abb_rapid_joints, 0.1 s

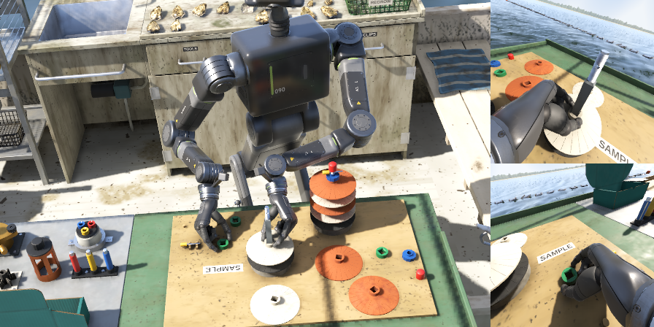R joints -26 25 12 127 0 -55 91, 368 -373 24, 61 30 -74, 44 -90 0, 29, tips 16 17 125, 15 78 125, 6 44 74, -10 40 66, -21 39 60. L joints 63 -13 -91 73 5 -73 145, 492 -254 97, 38 -65 -66, -87 -50 0, 15, tips 16 -24 124, 15 -64 126, 7 -45 63, -10 -43 57, -22 -42 51. Torso joints 365. Base. Camera 1807 -693 1538, -74 22 -64, 34 94 -8
T_ROB_R: MoveAbsJ [-26.3,24.9,11.7,127.5,-0.1,-55.1,91.2], vmax, fine, tool0;
T_ROB_R: g_MoveTo 28.8;
T_ROB_R: Set_thumb [16.1,16.8,124.9];
T_ROB_R: Set_index [15.0,77.6,125.2];
T_ROB_R: Set_middle [6.2,43.6,73.8];
T_ROB_R: Set_ring [-10.0,40.3,66.1];
T_ROB_R: Set_little [-21.5,38.9,59.8];
T_ROB_L: MoveAbsJ [62.5,-12.7,-91.2,73.3,4.9,-73.2,145.2], vmax, fine, tool0;
T_ROB_L: g_MoveTo 15.2;
T_ROB_L: Set_thumb [16.0,-24.4,124.4];
T_ROB_L: Set_index [15.4,-64.5,125.7];
T_ROB_L: Set_middle [6.5,-44.7,63.4];
T_ROB_L: Set_ring [-10.0,-43.1,56.5];
T_ROB_L: Set_little [-21.7,-42.0,51.2];
Set_torso [364.8];
Set_base [0.0,0.0,0.0];

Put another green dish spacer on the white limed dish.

T_ROB_R: MoveAbsJ [-26.3,24.6,11.5,127.2,-0.6,-55.0,91.2], vmax, fine, tool0;
T_ROB_R: g_MoveTo 22.4;
T_ROB_R: Set_thumb [14.1,21.9,124.0];
T_ROB_R: Set_index [15.0,72.6,125.2];
T_ROB_R: Set_middle [6.2,43.9,73.5];
T_ROB_R: Set_ring [-10.1,40.2,66.2];
T_ROB_R: Set_little [-21.5,38.9,59.0];
T_ROB_L: MoveAbsJ [62.6,-12.7,-91.2,73.2,5.1,-73.2,145.1], vmax, fine, tool0;
T_ROB_L: g_MoveTo 0.6;
T_ROB_L: Set_thumb [16.5,-28.3,123.4];
T_ROB_L: Set_index [16.4,-60.9,124.7];
T_ROB_L: Set_middle [6.5,-44.7,63.9];
T_ROB_L: Set_ring [-10.1,-43.2,56.5];
T_ROB_L: Set_little [-21.3,-42.1,51.1];
Set_base [0.1,0.2,0.0];
